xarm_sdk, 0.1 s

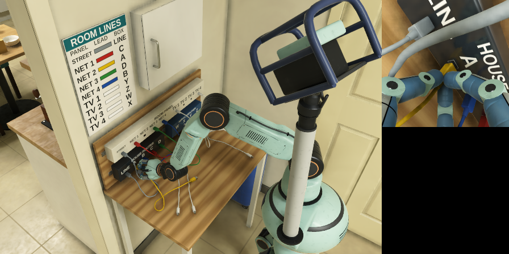R 627 229 75, 86 0 -50, 26 -86 43, 4, tips 0 -12 146, 6 3 146, -11 6 147. Base. Camera -185 913 1200, 46 -61 -64, -80 -60 -1
arm.set_servo_cartesian([626.8, 228.9, 74.6, 139.2, -48.3, 49.3])
arm.set_gripper_position(26)
arm.move_thumb(0.0, -11.7, 146.1)
arm.move_index(5.7, 3.2, 145.7)
arm.move_middle(-10.7, 5.9, 147.1)
base.move(0.0, 0.0, 0.0)

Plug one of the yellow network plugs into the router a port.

arm.set_servo_cartesian([633.6, 229.0, 76.2, 139.0, -48.5, 49.4])
arm.set_gripper_position(0)
arm.move_thumb(0.0, -6.1, 143.6)
arm.move_index(0.2, 0.4, 142.2)
arm.move_middle(-1.9, 0.9, 142.3)
base.move(0.1, 0.0, 0.0)
